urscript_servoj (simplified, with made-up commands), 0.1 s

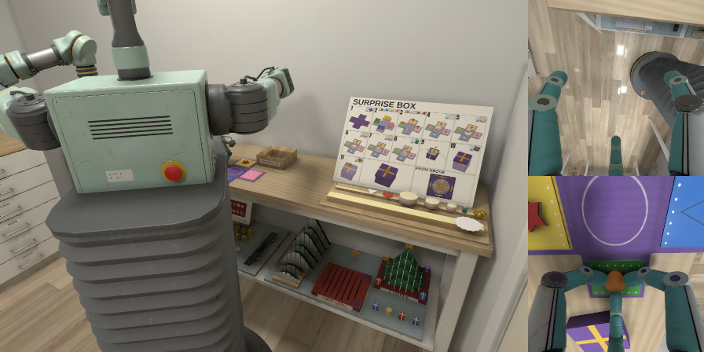R joints 89 23 -109 92 111 -82 -20, 515 -93 825, 2 2 -100, -39 92 1, 25, tips 0 -22 132, 17 10 132, -17 10 132. L joints 103 53 -84 112 -122 128 -74, 438 267 1056, 0 0 -100, 0 -100 0, 142, tips 0 82 147, 71 -41 147, -71 -41 147. Torso joints 345. Base. Camera -653 -199 1342, 89 -6 -44, -9 -99 -4
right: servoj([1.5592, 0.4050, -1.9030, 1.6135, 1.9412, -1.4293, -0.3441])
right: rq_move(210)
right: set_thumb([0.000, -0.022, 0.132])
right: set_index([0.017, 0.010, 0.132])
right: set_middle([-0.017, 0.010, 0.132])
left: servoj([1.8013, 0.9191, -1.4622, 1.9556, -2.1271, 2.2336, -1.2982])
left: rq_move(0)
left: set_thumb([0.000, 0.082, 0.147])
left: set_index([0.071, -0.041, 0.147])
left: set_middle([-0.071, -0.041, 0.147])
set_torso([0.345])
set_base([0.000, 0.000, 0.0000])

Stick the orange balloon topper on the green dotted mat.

right: servoj([1.5581, 0.4044, -1.9026, 1.6106, 1.9437, -1.4300, -0.3478])
right: rq_move(216)
right: set_thumb([0.000, -0.021, 0.132])
right: set_index([0.016, 0.009, 0.131])
right: set_middle([-0.015, 0.008, 0.131])
left: servoj([1.8011, 0.9182, -1.4629, 1.9533, -2.1273, 2.2334, -1.2995])
set_base([0.000, 0.000, 0.0003])
